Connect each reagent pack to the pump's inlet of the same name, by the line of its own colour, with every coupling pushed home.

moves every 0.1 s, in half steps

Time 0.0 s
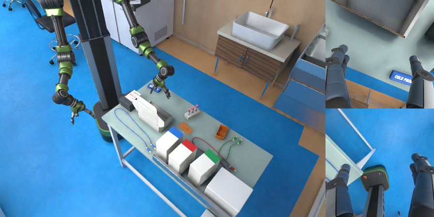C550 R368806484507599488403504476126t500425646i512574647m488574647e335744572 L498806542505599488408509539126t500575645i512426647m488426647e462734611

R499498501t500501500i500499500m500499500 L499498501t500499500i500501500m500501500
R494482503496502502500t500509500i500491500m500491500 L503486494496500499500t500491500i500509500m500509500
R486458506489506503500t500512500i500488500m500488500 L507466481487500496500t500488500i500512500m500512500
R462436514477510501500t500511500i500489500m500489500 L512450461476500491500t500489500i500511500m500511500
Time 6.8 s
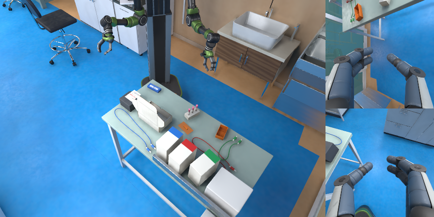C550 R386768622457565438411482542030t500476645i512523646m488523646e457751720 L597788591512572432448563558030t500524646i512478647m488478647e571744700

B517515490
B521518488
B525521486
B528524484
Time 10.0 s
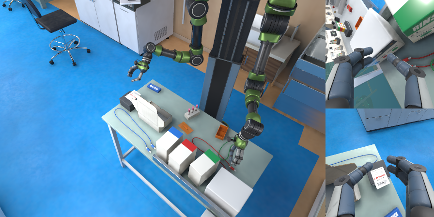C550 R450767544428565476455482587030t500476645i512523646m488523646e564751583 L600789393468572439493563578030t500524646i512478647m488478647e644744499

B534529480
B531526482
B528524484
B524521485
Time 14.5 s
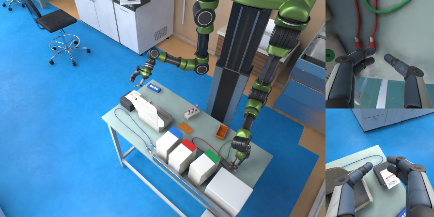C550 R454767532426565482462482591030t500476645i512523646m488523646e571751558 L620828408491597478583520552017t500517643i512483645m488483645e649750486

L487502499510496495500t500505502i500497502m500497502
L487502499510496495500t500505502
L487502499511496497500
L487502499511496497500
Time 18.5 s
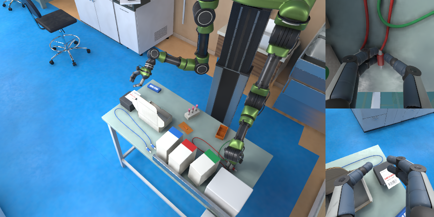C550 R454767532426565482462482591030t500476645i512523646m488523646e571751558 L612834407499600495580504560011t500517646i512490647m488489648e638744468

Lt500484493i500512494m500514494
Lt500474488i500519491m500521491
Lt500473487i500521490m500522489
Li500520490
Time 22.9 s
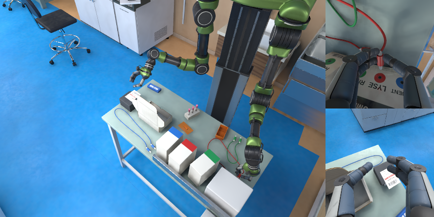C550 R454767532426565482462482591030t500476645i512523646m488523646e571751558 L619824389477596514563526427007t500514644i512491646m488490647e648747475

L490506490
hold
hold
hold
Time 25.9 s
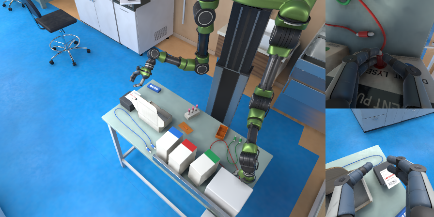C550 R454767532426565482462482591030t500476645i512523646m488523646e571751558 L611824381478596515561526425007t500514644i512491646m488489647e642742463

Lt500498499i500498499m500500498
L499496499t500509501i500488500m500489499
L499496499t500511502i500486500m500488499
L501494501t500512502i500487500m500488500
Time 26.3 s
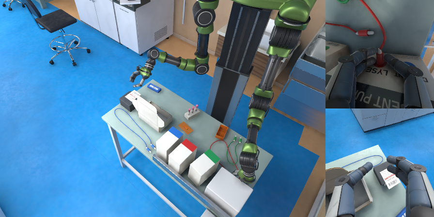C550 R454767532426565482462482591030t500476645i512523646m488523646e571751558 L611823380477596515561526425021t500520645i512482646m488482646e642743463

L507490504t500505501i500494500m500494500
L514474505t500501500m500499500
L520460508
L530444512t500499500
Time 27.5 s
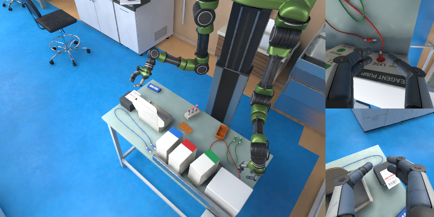C550 R454767532426565482462482591030t500476645i512523646m488523646e571751558 L620807385477596515561526425030t500524646i512477646m488477646e648747472

hold
L499506516493500504500t500497499i500501500m500501500
L495516531486496506500t500489496i500507498m500507498
L488530544479490510500t500497499i500501500m500501500
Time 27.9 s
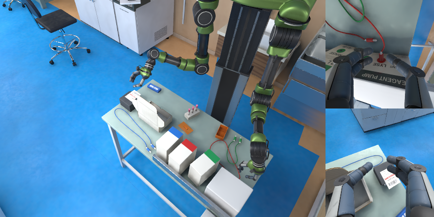C550 R454767532426565482462482591030t500476645i512523646m488523646e571751558 L620809386476596512561525425026t500521645i512478646m488478646e649748476

L484534549478480512500t500489497i500509498m500508498
L486530541483470509500t500504502i500499501m500499501
L487520531490460505500t500496499i500504499m500504499
L489514523496454502500t500506503i500496502m500497502
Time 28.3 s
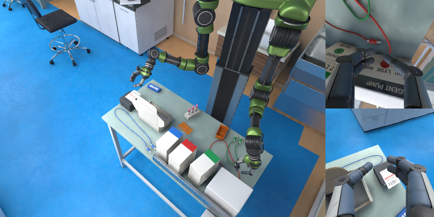C550 R454767532426565482462482591030t500476645i512523646m488523646e571751558 L618813393470595498571520432018t500517644i512482645m488482645e652750487

L491514519500450500500i500497501
L491512519503450500500
L491510519504450498500
L492508520507450498500t500501500
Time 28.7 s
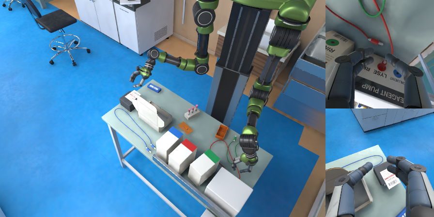C550 R454767532426565482462482591030t500476645i512523646m488523646e571751558 L616816396472596490587521455024t500521646i512480646m488480647e651751488

L491508519508452497500
L491510519510452495500
L488510516510452495500
L488510516511452494500
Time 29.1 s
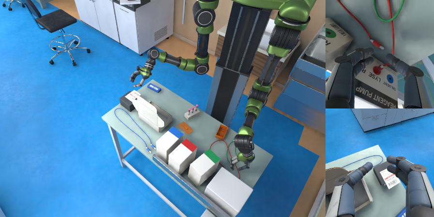C550 R454767532426565482462482591030t500476645i512523646m488523646e571751558 L614818399477597487596520482025t500521646i512480646m488480647e649750485

L488508513511452494500
L488510513511452494500
L486510509508452494500
L486512509508452494500
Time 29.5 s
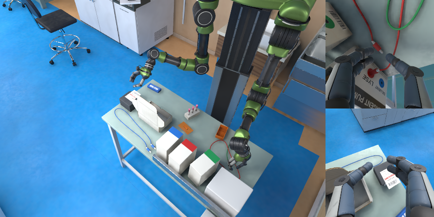C550 R454767532426565482462482591030t500476645i512523646m488523646e571751558 L612819400484598488598517510025t500521646i512480646m488480647e645749480

L485514505508452494500
L486518500507450496500
L486520498504450496500
L487518496500456497500
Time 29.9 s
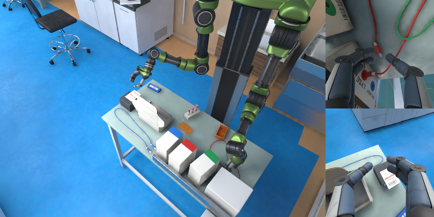C550 R454767532426565482462482591030t500476645i512523646m488523646e571751558 L609822400491599487591513538025t500521646i512480646m488480647e641746474

L489516495499462499500
L491514495499472499500
L494510495500480500500
L499506499500488500500
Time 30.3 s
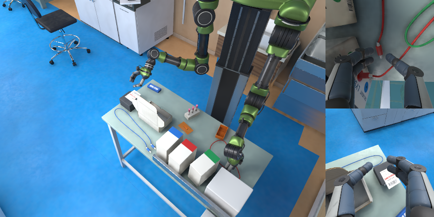C550 R454767532426565482462482591030t500476645i512523646m488523646e571751558 L607825399494599485583513554025t500521646i512480646m488480647e638744470

L500502500
hold
hold
hold
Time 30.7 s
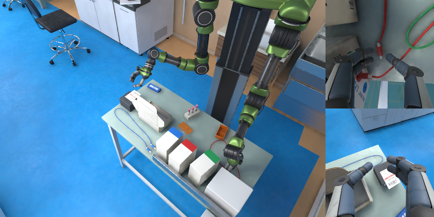C550 R454767532426565482462482591030t500476645i512523646m488523646e571751558 L607825399495599485581513557025t500521646i512480646m488480647e638744469

L496518499510500495500
L491534497518500492500
L491542497518500492500
L496540502
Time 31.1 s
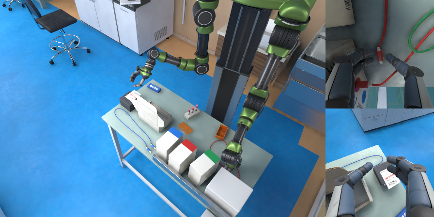C550 R454767532426565482462482591030t500476645i512523646m488523646e571751558 L606831399498600493582505557025t500521646i512480646m488480647e633740461

L500534503
L502524504t500495500i500504500m500505500
L504516504t500494500i500505500m500506500
Lt500495500
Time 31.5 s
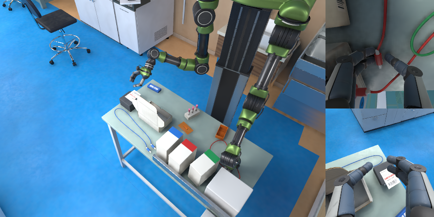C550 R454767532426565482462482591030t500476645i512523646m488523646e571751558 L606834399499600495582504557018t500518645i512483646m488484647e631737458

L500512500t500495500i500505500m500506500
Lt500495500i500505500m500506500
Li500505500m500506500
Lt500501500i500505500m500501499
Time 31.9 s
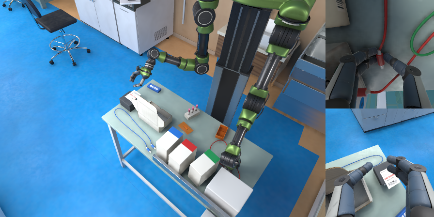C550 R454767532426565482462482591030t500476645i512523646m488523646e571751558 L606834399500600495582503557012t500516645i512487647m488488648e631736457

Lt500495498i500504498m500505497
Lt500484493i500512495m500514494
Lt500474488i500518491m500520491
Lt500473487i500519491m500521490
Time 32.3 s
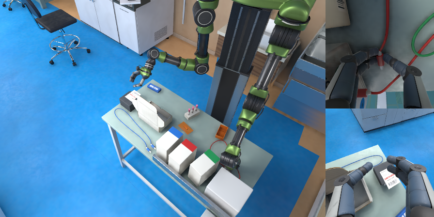C550 R454767532426565482462482591030t500476645i512523646m488523646e571751558 L606834399499600495582504557008t500514644i512489646m488490646e630736456

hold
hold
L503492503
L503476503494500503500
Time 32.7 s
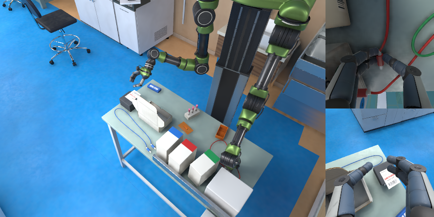C550 R454768532426565482462482591030t500476645i512523646m488523646e571751558 L606834399499600495582504557007t500513643i512489646m488489647e631737457

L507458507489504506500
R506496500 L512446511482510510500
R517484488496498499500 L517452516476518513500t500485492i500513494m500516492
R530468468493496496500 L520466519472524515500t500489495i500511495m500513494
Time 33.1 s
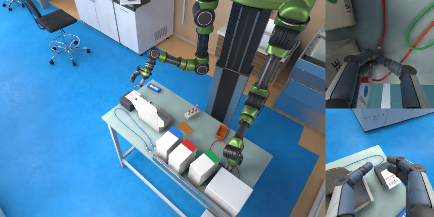C550 R455766531427565481462483591030t500476645i512523646m488523646e571751558 L607827400492599485585514551000t500501638i512497643m488498643e638744469

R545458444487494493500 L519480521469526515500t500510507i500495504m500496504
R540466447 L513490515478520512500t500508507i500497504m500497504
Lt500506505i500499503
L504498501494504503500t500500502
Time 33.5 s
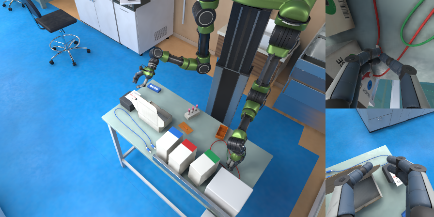C550 R460761523429566477459488591030t500476645i512523646m488523646e574751559 L609825402484596475588525540000t500508645i512495647m488495647e645749481

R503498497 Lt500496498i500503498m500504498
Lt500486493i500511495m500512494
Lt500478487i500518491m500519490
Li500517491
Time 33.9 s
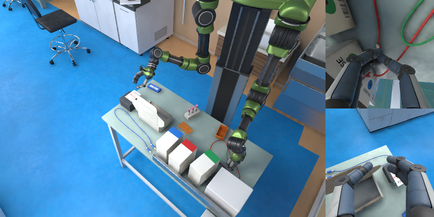C550 R460761523429566476459488591030t500476645i512523646m488523646e574751559 L609825402484595474588525540000t500503643i512499645m488499645e646749482

L500500500504494498500t500486492i500511494m500511494
L497502497508484497500t500502499i500496499m500496499
L494504492513476495500t500517502i500483501m500483501
L494504492514472494500t500520503i500481502m500480502
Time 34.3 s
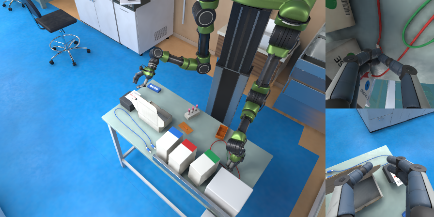C550 R460761523429566476459488591030t500476645i512523646m488523646e574751559 L609825401488597477585522548002t500510643i512491645m488491645e644748479

L494504492515472495500t500517503
L496504493515472495500m500491501
L496504493515472495500m500497500
L496504493514472494500t500500501i500499500
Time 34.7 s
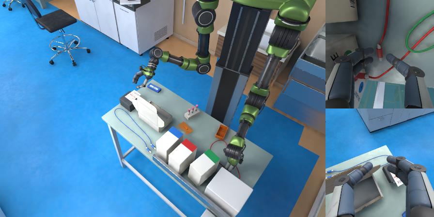C550 R460761523429566476459488591030t500476645i512523646m488523646e574751559 L608826400494599484576515563026t500522645i512479647m488479647e639745471

L497504494513478495500t500499500
Lt500499500m500501500
L500500500
L500498500500498500500
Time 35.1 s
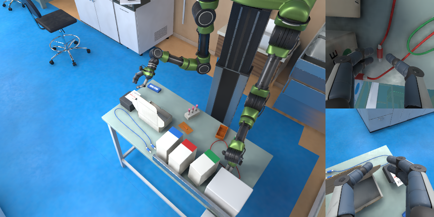C550 R460761523429566476459488591030t500476645i512523646m488523646e574751559 L607827399497599488571510569025t500521645i512479647m488480647e637742465

hold
hold
L500512500506500497500t500499500i500501500m500501500
L498524496513498495500
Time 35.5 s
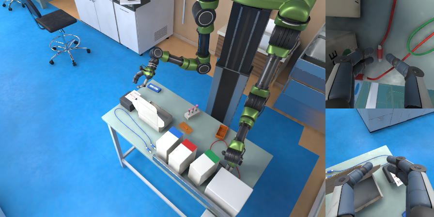C550 R460761523429566476459489591030t500476645i512523646m488523646e574751559 L607828399498599490571509570024t500521645i512480647m488480647e636742464

L498534496513498495500
L500536497
L501532501
L503524503t500496500i500504500m500504500
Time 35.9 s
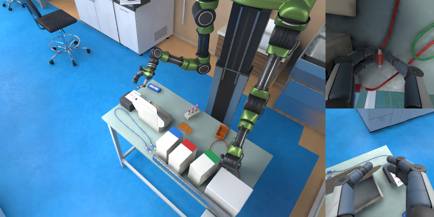C550 R460761523429566476459488590030t500476645i512523646m488523646e574751559 L607834398500600494570504571023t500520645i512480647m488481647e632737456

L502514504t500495500i500505500m500505500
L502514504i500505500m500505500
Lt500496500i500505500m500505500
Lt500496501i500505500m500505500
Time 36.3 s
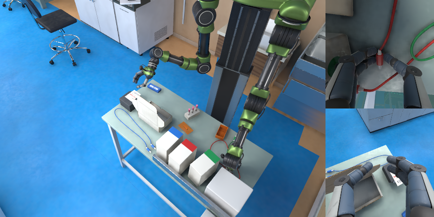C550 R461761523429566476459489591030t500476645i512523646m488523646e574751559 L607834399500600495570504571014t500517645i512486647m488486647e631735454

L499512499i500505500m500505500
Lt500501501i500505500m500501500
Li500505500
R501498499 Lt500495498i500504498m500505498
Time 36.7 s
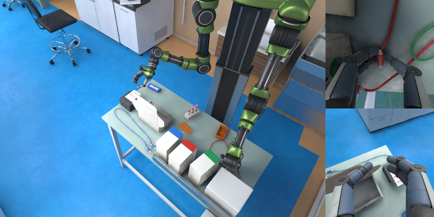C550 R460761523429566476459489591030t500476645i512523646m488523646e574751559 L607834399500600495571503571012t500518645i512490647m488488647e631735454

Lt500484494i500510495m500513495
Lt500475488i500517491m500520491
Lt500473486i500519490m500521489
Lt500475488m500521490
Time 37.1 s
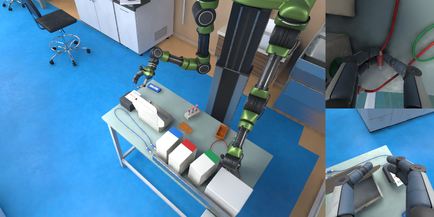C550 R460761523429566476459489591030t500476645i512523646m488523646e574751559 L607834399500600495570504571007t500514643i512492645m488489646e631735454

L501502501
L501486501496502502500i500518491
L504470501492504503500
L509454503483506506500
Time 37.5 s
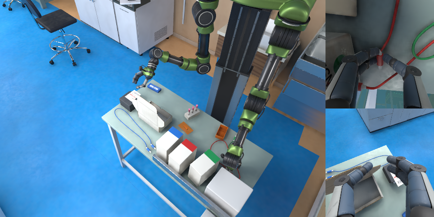C550 R460761522429566476459488591030t500476645i512523646m488523646e574751559 L607832398499600492571506570007t500514644i512491646m488489647e633738458

L511454505475512512500
L516464507469520515500
L516478507465526514500
L516492507462528514500
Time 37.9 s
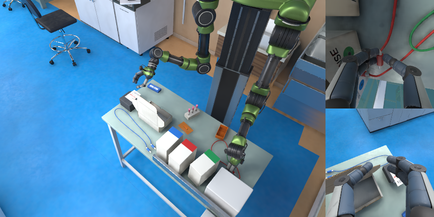C550 R460761523429566476459489591030t500476645i512523646m488523646e574751559 L609826398490596476577523559007t500514644i512491646m488489647e641746473

R507494490499500501500 L513500507461526512500
R516484468497500503500 L513506507458526512500
R532474443493498499500 L512506508458526512500
R549470417487494490500 L510506512456526511500
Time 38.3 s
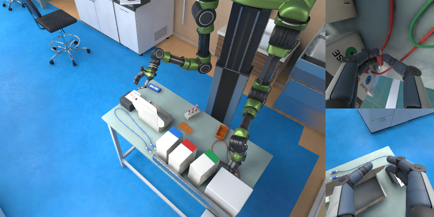C550 R463759517429566475459490591030t500476645i512523646m488523646e575751560 L610827399478587457583540539007t500514644i512491646m488489647e649750487

R557470399481490485500 L506502517458526510500
R562476388480488481500 L502498521459526508500
R562480385477488481500 L492484531463530504500
R562486382477486481500 L480462542469536498500
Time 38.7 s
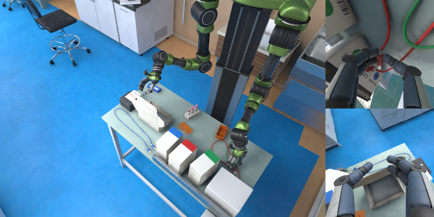C550 R473755498438569463453505588030t500476645i512523646m488523646e574751562 L610826402467575443585550516007t500514644i512491646m488489647e656752500

R563494384475486479500 L466436553479540494500
R563502384475486477500 L455416562493542487500
R563508384474486475500 L447408568504542484500
R563514384474486475500 L441406568515542481500
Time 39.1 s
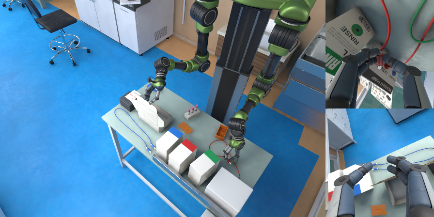C550 R484755478450570450449523583030t500476645i512523646m488523646e571751563 L602813412459576449590543493007t500514643i512491646m488489647e663751508

R562520385475484474500 L440414567521540481500
R560524384477484472500 L438424565525538480500
R560528384478486471500 L437438564526538481500
R559530385481486471500 L435450563528538479500
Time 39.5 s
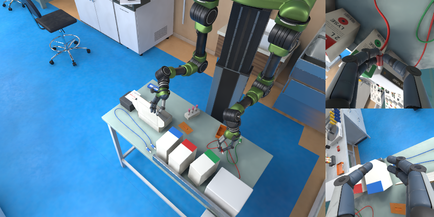C550 R494759458466570437448541575030t500476645i512523646m488523646e567751562 L592801423459586468591535478007t500514643i512491646m488489647e661751505

R561532387484486471500 L435468563526538481500
R561532387489486471500 L434486561526538481500
R562532385495488470500 L434510561525540482500
R562532385498488470500 L431530558522542482500
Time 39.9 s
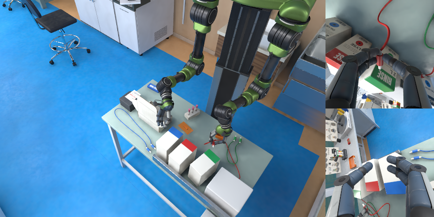C550 R504765439482571432450553568030t500476645i512523646m488523646e560752556 L581799434465593490588529462007t500514643i512491646m488489647e654752499

R562532385503490470500 L432552554519542482500
R562534385508490469500 L429568549518544484500
R561536387510488469500 L430582539514546485500
R561542389513488466500 L430592527510546490500
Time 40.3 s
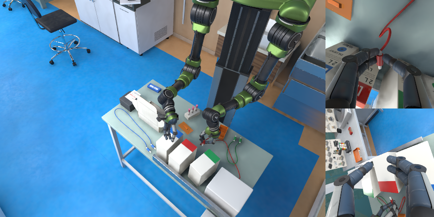C550 R515771420500576434456559568030t500476645i512523646m488523646e553750543 L569811441474596507579525444007t500514643i512491646m488489647e645751493

R554546399512488467500 L437588514507544496500
R546550417512490470500 L446574501504540498500
R534548441509492479500 L457552493501534501500
R522544465 L470534488499524504500
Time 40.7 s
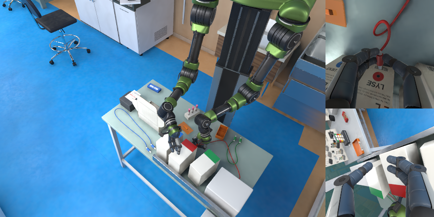C550 R522780406515579440462561570030t500476645i512523646m488523646e547746530 L560823442478596515565526428007t500514643i512491646m488489647e635748489

R514532483503498494500 L480518489499516504500
hold
hold
hold
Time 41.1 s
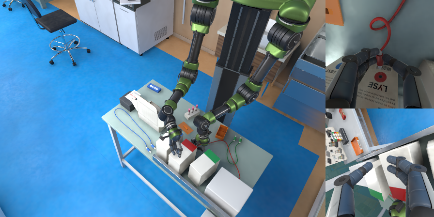C550 R523783405517579441463561570030t500476645i512523646m488523646e547745527 L558825441477596516560526425007t500514643i512491646m488489647e633748487

hold
R500508500 L497498494
R500516500 L494494489
R500524500 L490492485
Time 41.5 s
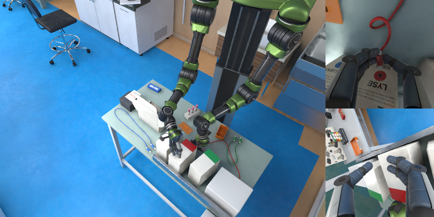C550 R523785404517579441463561570030t500476645i512523646m488523646e547745527 L557825439477596515560527425007t500514643i512491646m488489647e632747487

R500526500 L488492483499500499500
R501526501 L487494485
R503526503 L488496486
R504524504 L490498488
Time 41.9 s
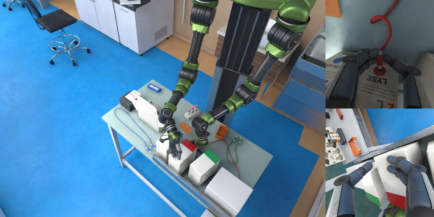C550 R523789404517579441463561570029t500476645i512523646m488521646e546745526 L555824437478596515561526425007t500514643i512491646m488489647e630746485

R506522505 L488498489
R507522504 L488498489
R509522503m500506502 L488498486
Ri500504501m500508503 L490498485
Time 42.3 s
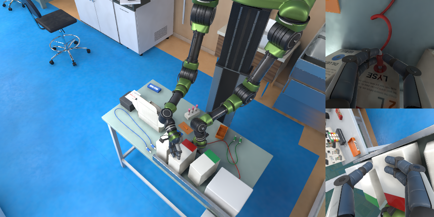C550 R523790405516579441462561570024t500476645i512519645m488516644e546744526 L553824435478596515561525425007t500514643i512491646m488489647e627745483

Ri500505502m500510504 L487498485
Ri500506502m500512504 L485498483
Ri500507502m500513504 L487498485
Ri500508503m500515505 L487496485
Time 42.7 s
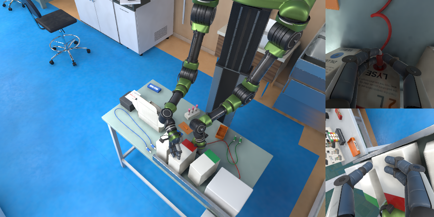C550 R523790405516579441462560570024t500476645i512519645m488516644e546744526 L552824434479596515561526425007t500513643i512491646m488488647e625744481

Ri500509503m500516505 L485496483
R510520501i500509503m500517505
Ri500510503m500518505 L487496485
Rm500519504
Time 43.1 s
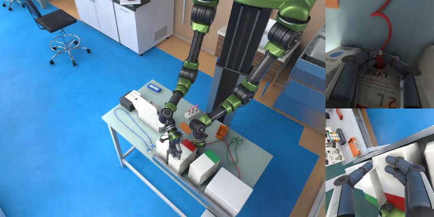C550 R523790405516579440462561570026t500476645i512520646m488517645e546744526 L551824433478596515561526425007t500513643i512491646m488488647e624743481

Ri500510502m500520504
Ri500511502m500521505
Rm500522505
Ri500512502m500523505 L494498492
Rm500524504 L497498494
R509522503m500525504 L498498496t500480490i500517492m500519490
